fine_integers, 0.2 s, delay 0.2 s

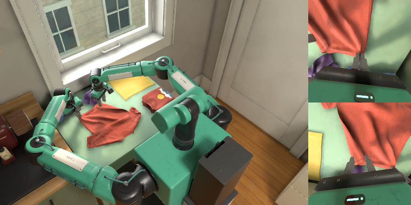R 703 -3 825, 0 0 -100, -45 89 1, 33. L 729 148 795, -1 -21 -98, 2 98 -21, 4. Base. Camera -249 412 1912, 51 -44 -74, -65 -76 1
70341,-312,82461,7253,-30534,-90,3349,72852,14795,79517,-257,-31180,3354,363,0,0,0

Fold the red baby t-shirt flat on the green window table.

70378,239,80741,7406,-30469,-37,3349,72851,14775,79510,-257,-31177,3354,572,-1,-2,1
